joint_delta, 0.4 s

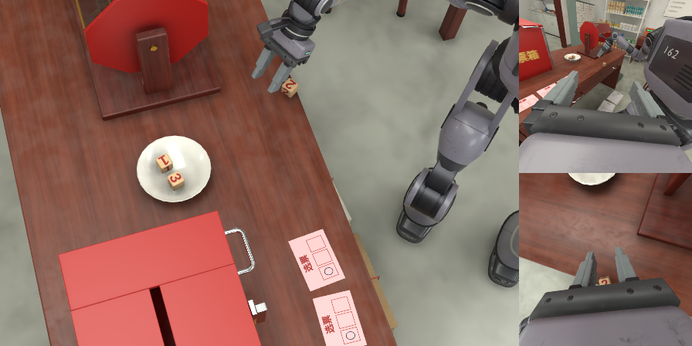R joints -30 41 58 120 -124 89 2, 296 -578 855, 50 -17 -85, -31 -95 1, 36. L joints 49 26 -18 90 121 -90 127, 435 105 1062, -26 -96 -13, -96 27 -5, 94. Torso joints 304. Camera 1105 -248 2222, -40 -16 -90, -46 89 4

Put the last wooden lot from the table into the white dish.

R405359612610561524397500
